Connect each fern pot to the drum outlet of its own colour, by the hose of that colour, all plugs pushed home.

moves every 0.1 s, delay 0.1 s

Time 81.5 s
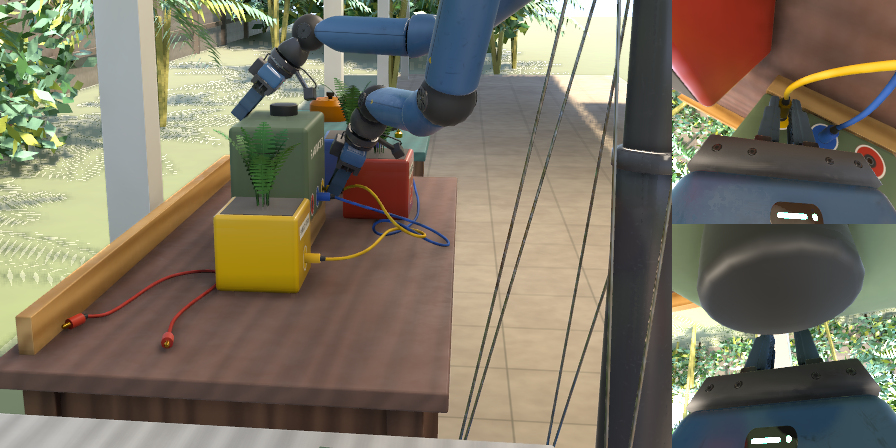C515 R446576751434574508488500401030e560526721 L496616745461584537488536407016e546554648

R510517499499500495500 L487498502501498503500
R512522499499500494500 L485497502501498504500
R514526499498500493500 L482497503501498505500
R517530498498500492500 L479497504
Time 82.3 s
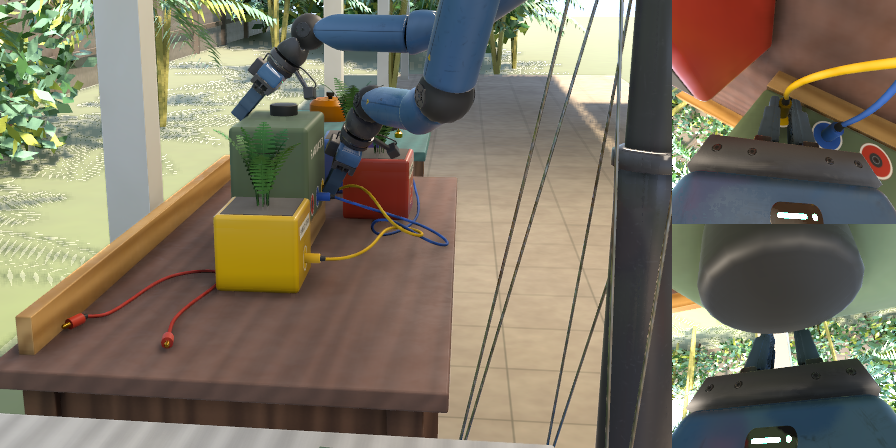C515 R446576751434575508488500401030e559524721 L494616745461584538488536407016e544553650

L498502501
hold
hold
hold
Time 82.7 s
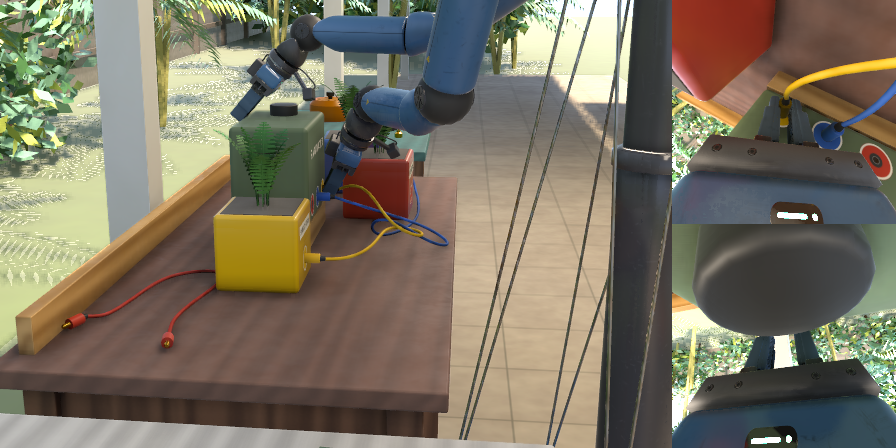C515 R445577751434575508488500401030e559524721 L494616745461584538488536407016e545553650

L499501501
L500500500
hold
L501500500
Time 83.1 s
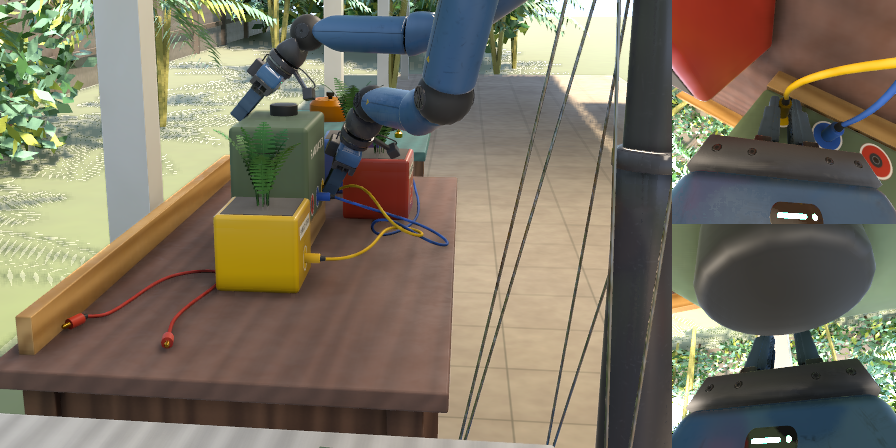C515 R445577751435575508488500401030e559524721 L494616745461584538488536407016e545553649

R499499500 L502500500
R496496500
R493493500 L502500500500500499500
R495494501
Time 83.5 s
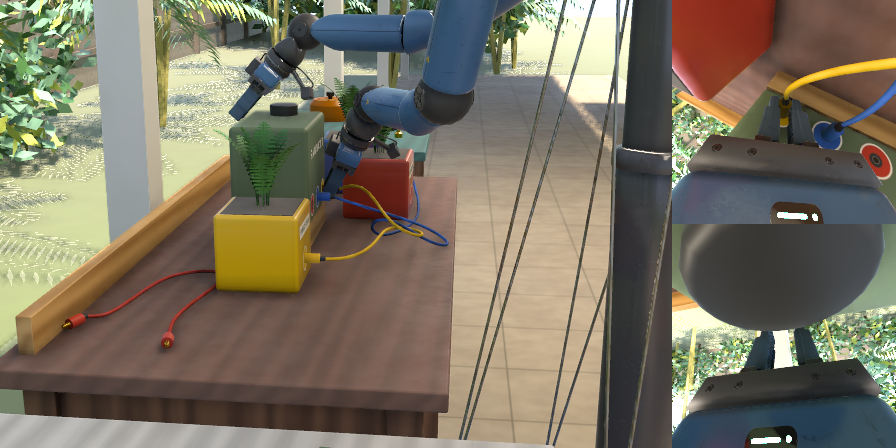C515 R444576751435575508488500401030e558523721 L494616745461584538488536407016e545553649

hold
R500499500
hold
L502500500500500500514
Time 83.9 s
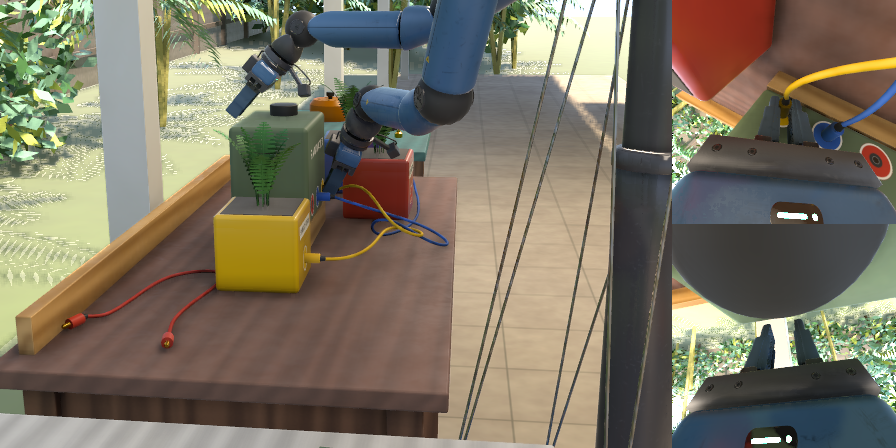C515 R443575751435575508488500401030e557521722 L494616745461584538488536407016e545553649

hold
hold
hold
hold
hold
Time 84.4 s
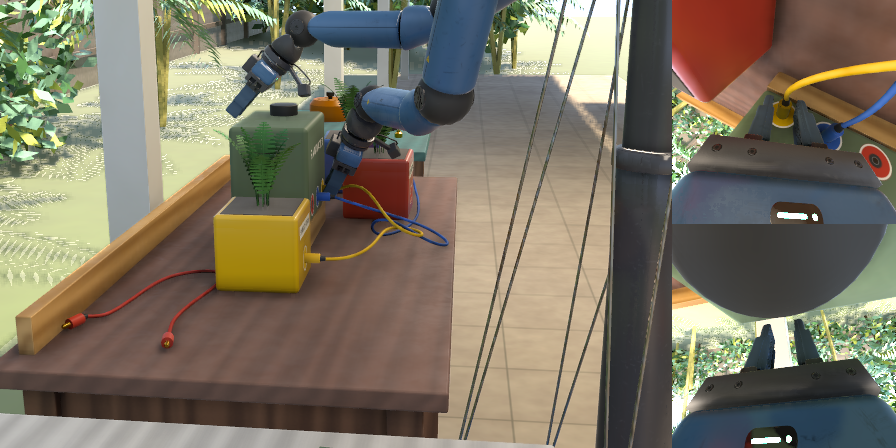C515 R443575751435575508488500401030e557521722 L495616745461584538488536407030e545553649

hold
hold
hold
hold
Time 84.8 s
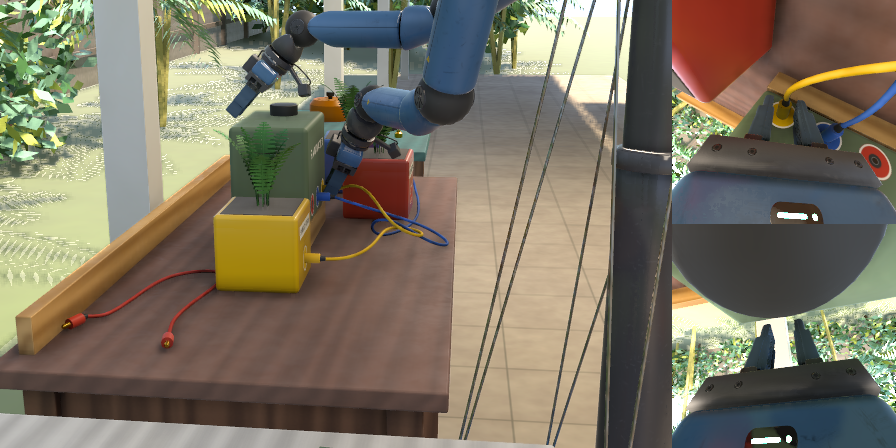C515 R443575751435575508488500401030e557521722 L495616745461584538488536407030e545553649

L501500499
hold
hold
hold
L503485492501496502500
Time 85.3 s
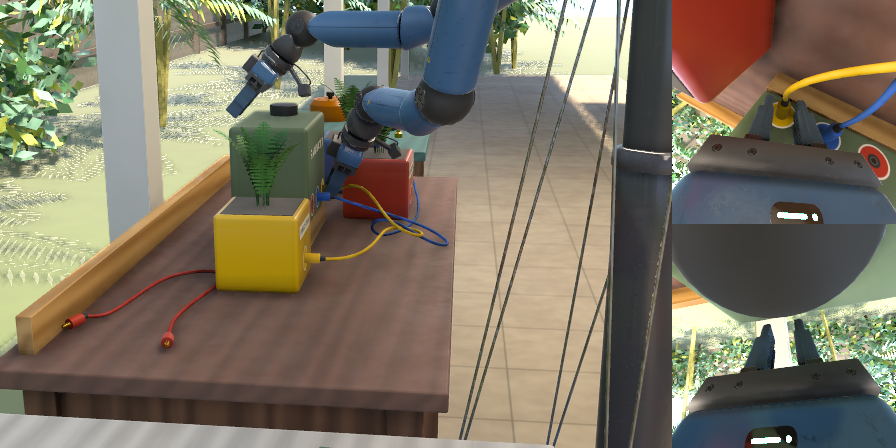C515 R443575751435575508488500401030e557521722 L495616745461584538488536407030e545553649

L507471483503491505500
L509464474504488507500
L509461466504487507500
L507462460504486507500
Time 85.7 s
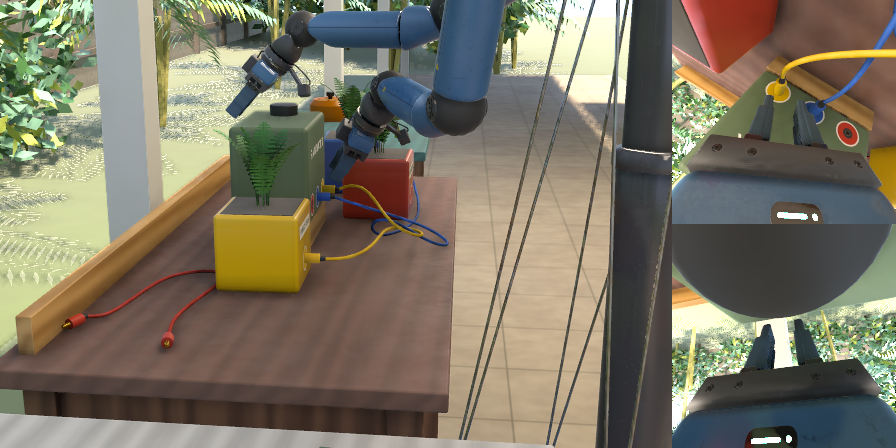C515 R443575752435575508488500401030e557521722 L498604737450579535498539408030e549557641

L505465456503486508500
R500500500 L504468454503487508500
L503471452503488507500
L502473450502488507500
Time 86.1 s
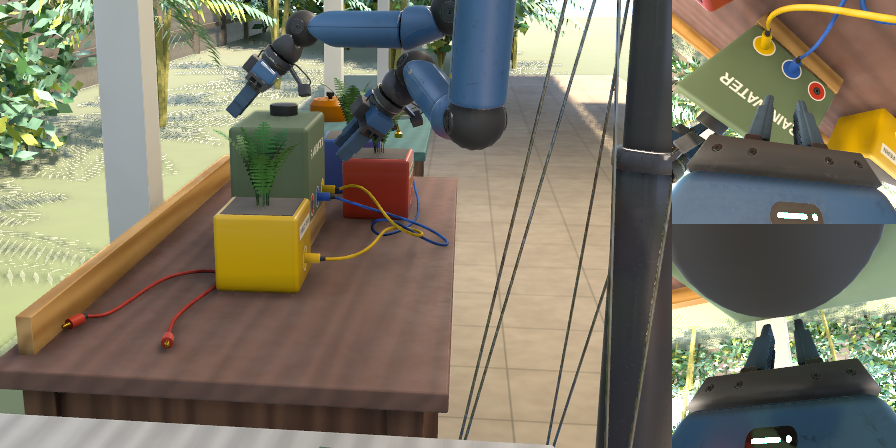C515 R443575751434575508488500401030e557521722 L500589718436572528511545411030e555560626

L501474449502488507500
L499475449502488507500
L497476448501487506500
L493477447500487505500
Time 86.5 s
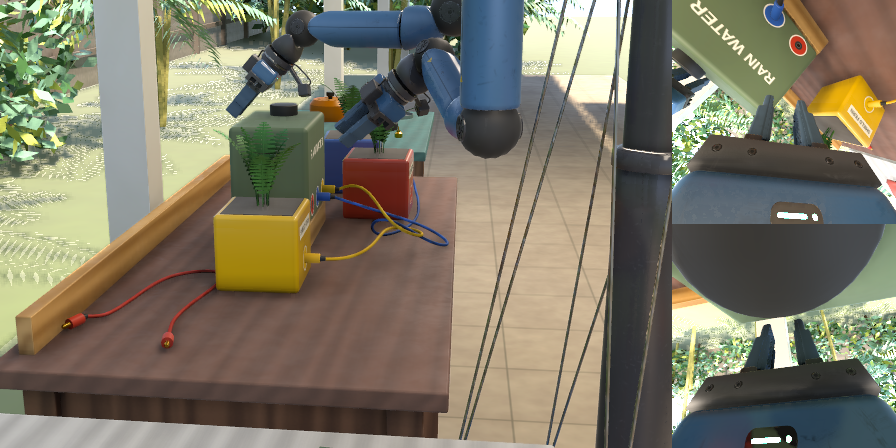C515 R443575751434575508488500401030e557521722 L501578696426564518522549416030e558560610

L489478448500486504500
L485479449499486503500
L481479450499486502500
L476480451499485500500
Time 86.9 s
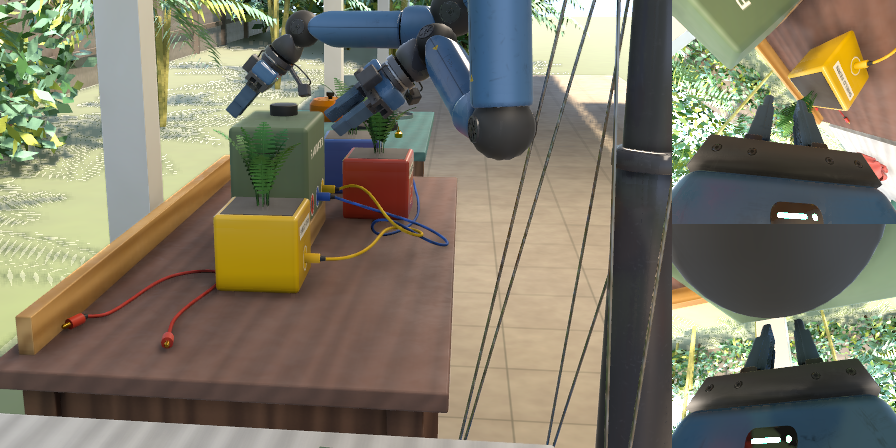C515 R443575751435575508488500401030e557521722 L496568673420561503535551421030e561559599

L473482452499484499500
L469484455498485497500
L466485458499485496500
L463487461500485495500
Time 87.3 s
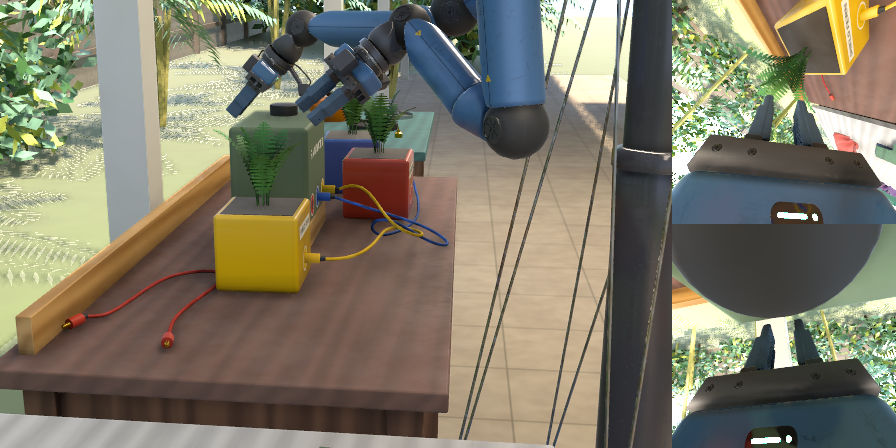C515 R443575751434575508488500401030e557521722 L483561653424563485554548431030e567558600

L461489462500484494500
L460491463500484493500
L460494463500485493500
L461499462501485492500
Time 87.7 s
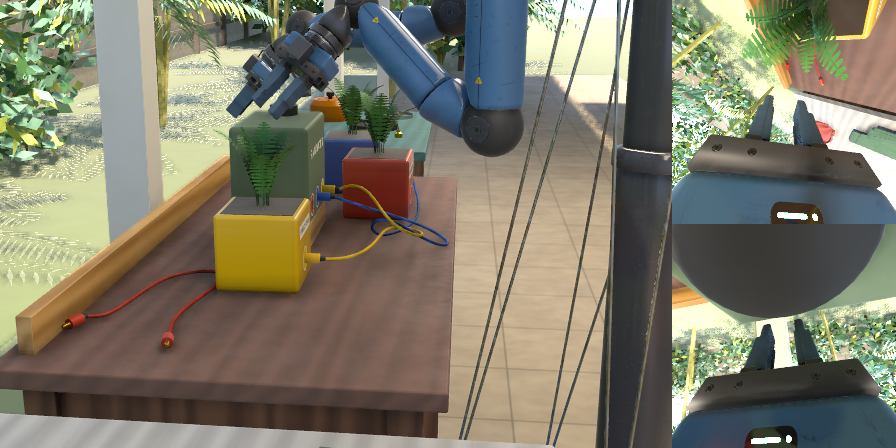C515 R443575751434575508488500401030e557521722 L467557637436570469572542446030e560560614

L463504461501485492500
L465511460502485492500
L468518460502485492500
L473525462502486492500
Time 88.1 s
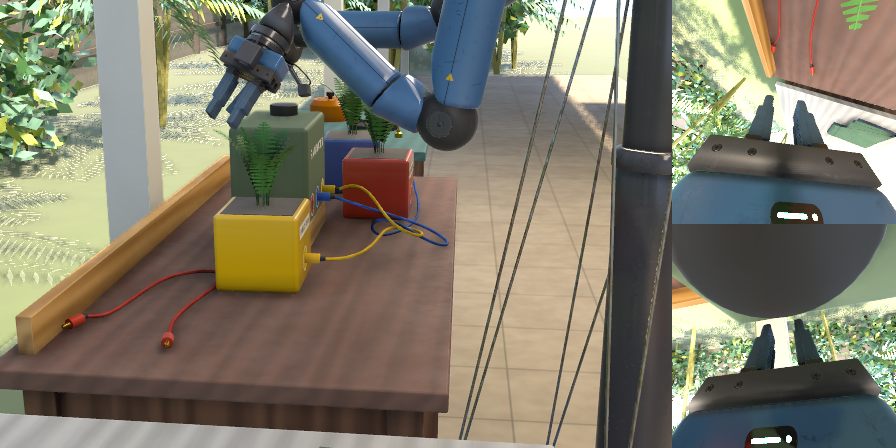C515 R443575751435575508488500401030e557521722 L451560620453578459587534465030e543559622

L477531463501487492500
L483537465501489493500
L488541468501490493500
L491544470501491493500
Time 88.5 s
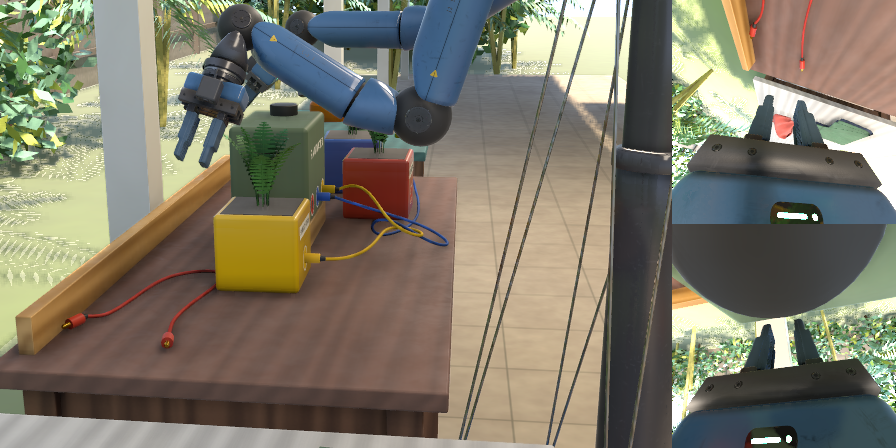C515 R443575751435575508488500401030e557521722 L443575604471584454596523482030e533557621

L492545471502492493500
L494547471502492494500
L494546472501492494500
L494547473502492493500
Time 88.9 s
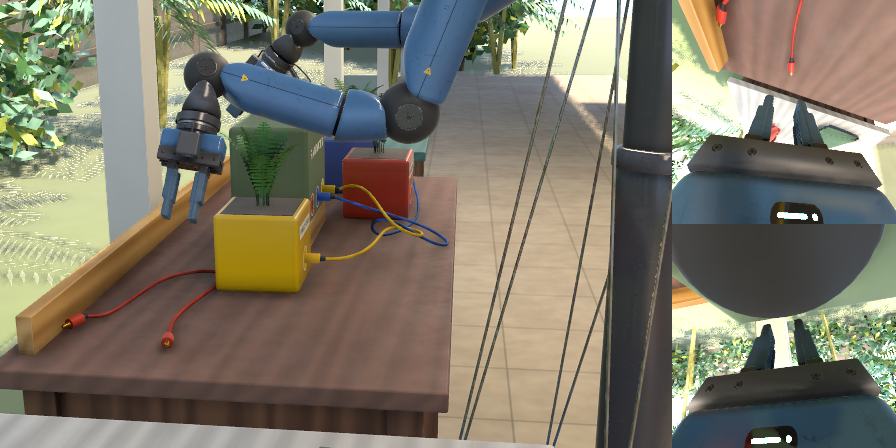C515 R443575751435575508488500401030e557521722 L439595591486587453599513495030e528555618

L494546473503492494500
L496545475502492495500
L497541477502492495500
L498532483502494496500
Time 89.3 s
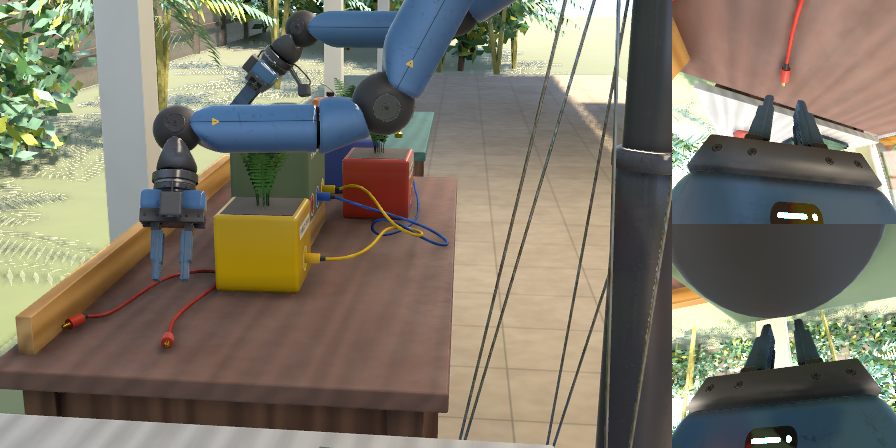C515 R443575751435575508488500401030e557521722 L437615580500589454600504508030e518551614

L499521489502496497500
L500510495
L500502498
hold
